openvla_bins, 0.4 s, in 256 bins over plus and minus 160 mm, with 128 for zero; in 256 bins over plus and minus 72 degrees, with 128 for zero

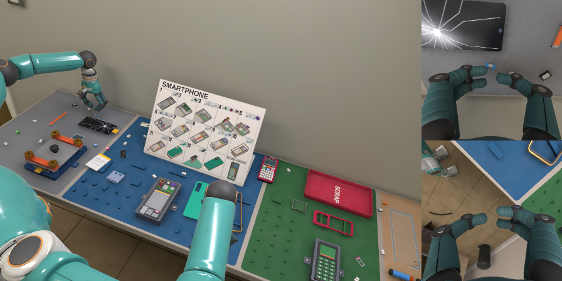R 2 298 844, -9 75 66, 91 -21 36, 14, tips 0 -16 130, 12 15 131, -12 15 130. L -520 -145 1397, -11 76 64, -93 -31 20, 14, tips 0 16 129, 12 -15 131, -12 -15 130. Base. Camera 881, 9 -76 -65

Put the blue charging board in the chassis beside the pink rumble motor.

128 128 128 128 128 128 28 128 128 128 128 128 128 128 128 128 129 146 146 128 127 127 28 128 128 128 128 128 128 128 128 128 128 128 128
